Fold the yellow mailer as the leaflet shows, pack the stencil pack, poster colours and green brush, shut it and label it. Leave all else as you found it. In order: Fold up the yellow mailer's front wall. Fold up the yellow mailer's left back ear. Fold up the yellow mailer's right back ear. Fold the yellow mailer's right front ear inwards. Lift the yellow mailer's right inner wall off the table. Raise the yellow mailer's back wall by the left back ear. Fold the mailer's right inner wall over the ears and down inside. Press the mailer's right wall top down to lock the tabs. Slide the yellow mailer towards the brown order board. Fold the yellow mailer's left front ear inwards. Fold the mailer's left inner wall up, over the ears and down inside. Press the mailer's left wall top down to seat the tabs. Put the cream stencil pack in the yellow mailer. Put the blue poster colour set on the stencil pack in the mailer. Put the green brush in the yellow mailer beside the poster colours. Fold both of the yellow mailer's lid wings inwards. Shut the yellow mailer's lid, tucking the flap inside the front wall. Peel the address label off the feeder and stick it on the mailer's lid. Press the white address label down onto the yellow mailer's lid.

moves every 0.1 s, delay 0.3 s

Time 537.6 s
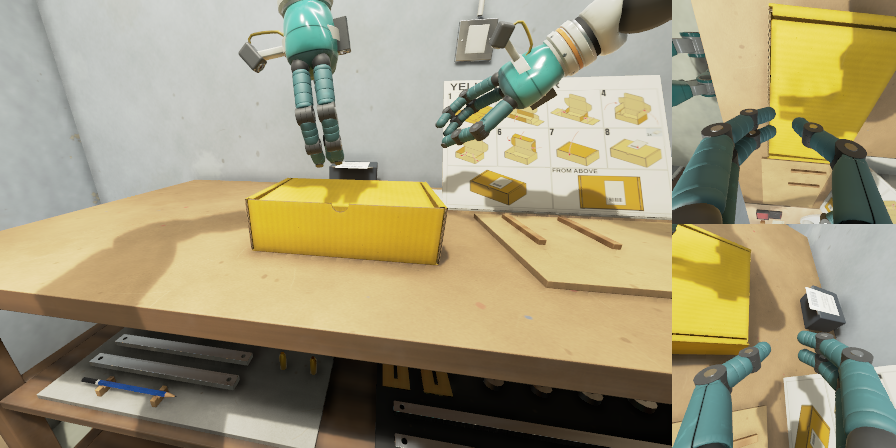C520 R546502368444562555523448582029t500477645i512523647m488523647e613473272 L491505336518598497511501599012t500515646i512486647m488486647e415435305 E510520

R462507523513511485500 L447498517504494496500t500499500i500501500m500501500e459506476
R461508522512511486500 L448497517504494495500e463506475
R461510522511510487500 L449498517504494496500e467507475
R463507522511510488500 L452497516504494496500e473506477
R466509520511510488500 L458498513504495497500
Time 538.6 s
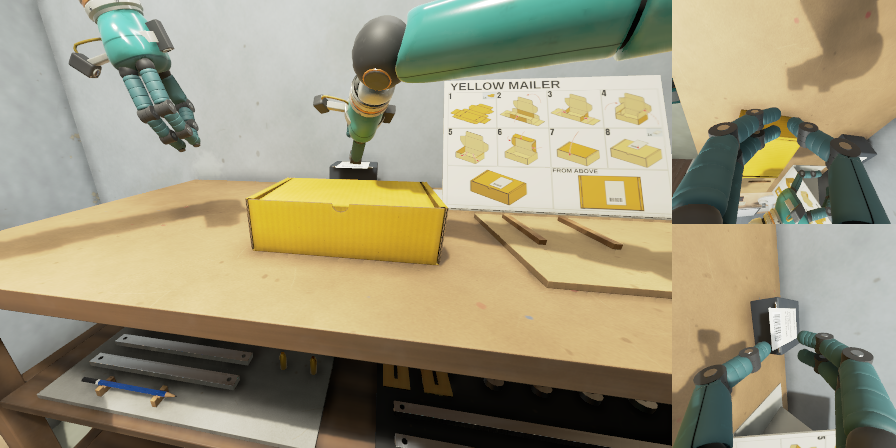C520 R509508392498544590510411544029t500477645i512523647m488523647e567477294 L443502352531594515491488599006t500512645i512489646m488489647e382441283 E510520

L500500500
hold
R501506503
R503519508500501500500
R505527514500502500500
R505523519
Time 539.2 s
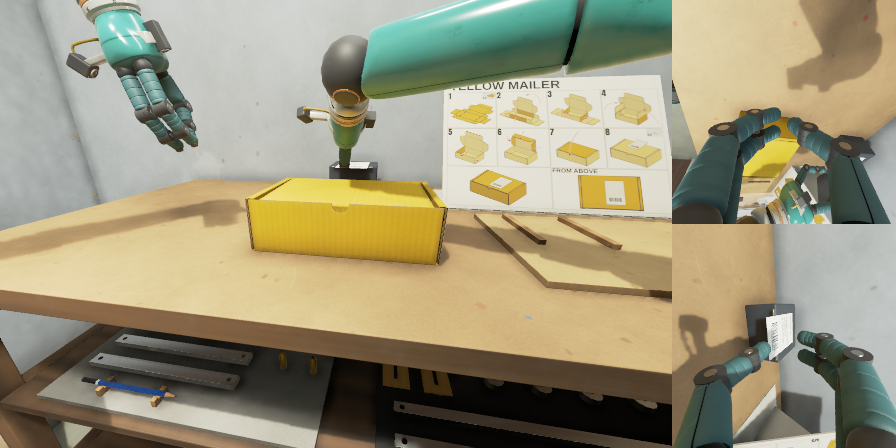C520 R507509394502542591508409541029t500477645i512523647m488523647e562478294 L443502352530594515491488599006t500512645i512489646m488489647e382441283 E510520

R504515522
R504508522
R504503518
R502500509
hold
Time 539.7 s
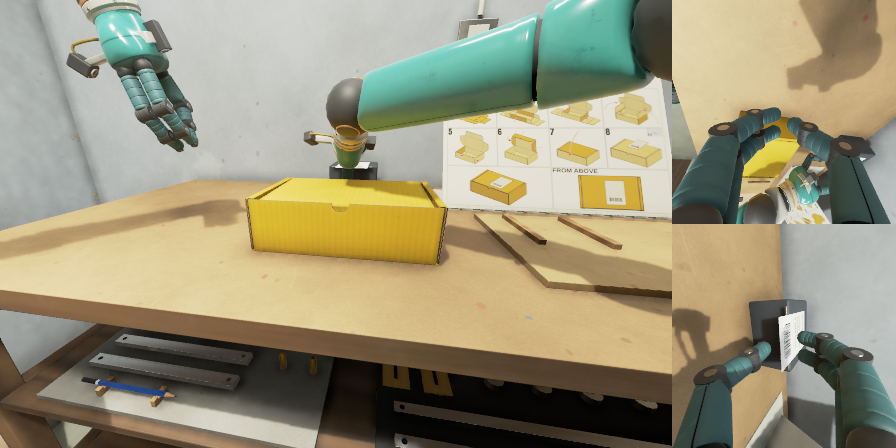C520 R509520403504542591508409542029t500477645i512523647m488523647e551483293 L443502352530594515491488599006t500512645i512489646m488489647e382441283 E510520

hold
Rt500502500i500498500m500498500
R500499501t500504500i500495500m500495500
Rt500504500
R500500500t500504500i500495500m500495500
Rt500504500i500495500m500495500
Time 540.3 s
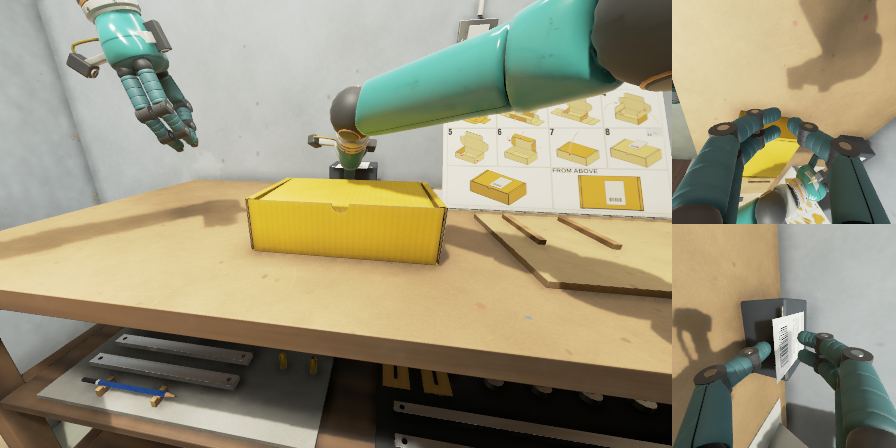C520 R510520407504542591508409541027t500478645i512522647m488522647e549483293 L443502352530594515491488599006t500512645i512489646m488489647e382441283 E510520

Rt500504500i500495500m500495500
R500501500t500504500i500495500m500495500
Rt500504500i500495500m500495500
Rt500504500i500495500m500495500
Rt500504500i500495500m500495500
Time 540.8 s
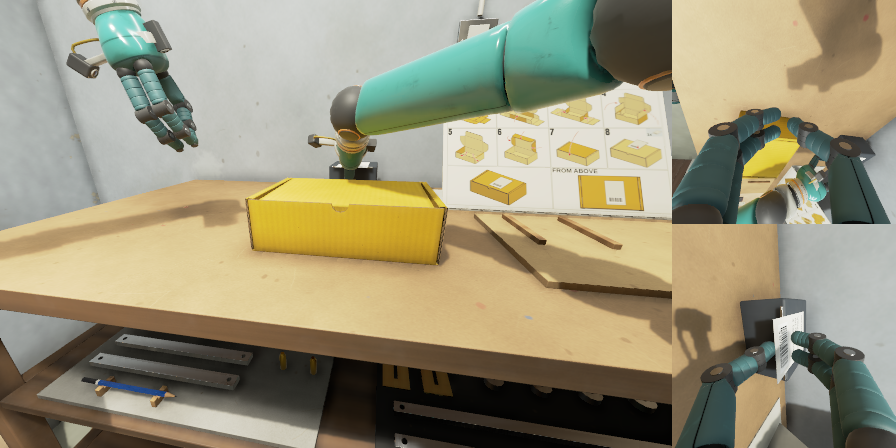C520 R510520407504542591508409541013t500484645i512514647m488514647e549483293 L443502352530594515491488599006t500512645i512489646m488489647e382441283 E510520

Rt500504500i500495500m500495500
Rt500504500i500495500m500495500
Rt500504500m500496500
Rt500501499i500498499m500498499
Rt500506497i500495497m500495497
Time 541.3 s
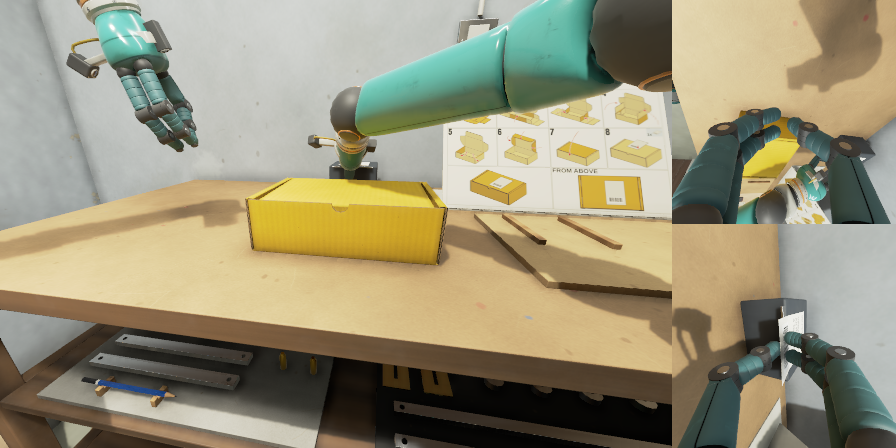C520 R510520407504542591508409541000t500490645i512507647m488508647e549483293 L443502352530594515491488599006t500512645i512489646m488489647e382441283 E510520

Rt500511494i500492495m500491495
Rt500512494i500491496m500490496
R500499500m500491496
R500492501503500499500
R500485502506500499500e504493502
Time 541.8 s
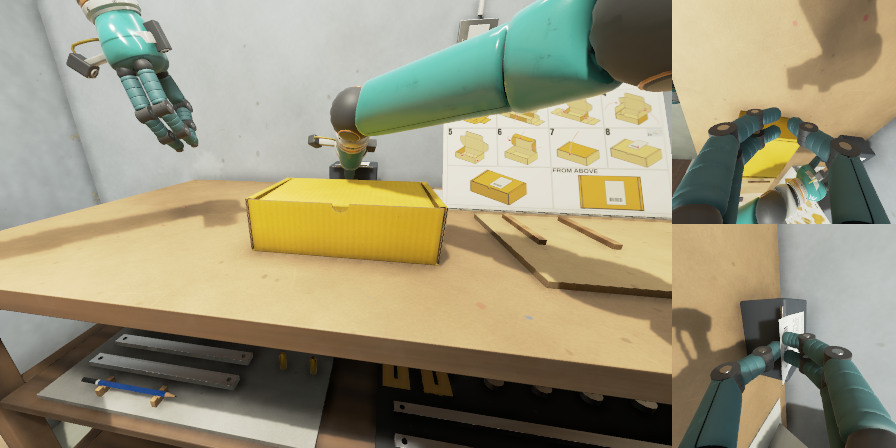C520 R510520407504542591508409541000t500492645i512505646m488506646e548483293 L443502352530594515491488599006t500512645i512489646m488489647e382441283 E510520

R501481503507500499500
R501479504508500499500m500491496
R501479504508500498500t500508497i500493497m500493497
R501478504507500498500t500506498i500495498m500495498
R500474503505500499500
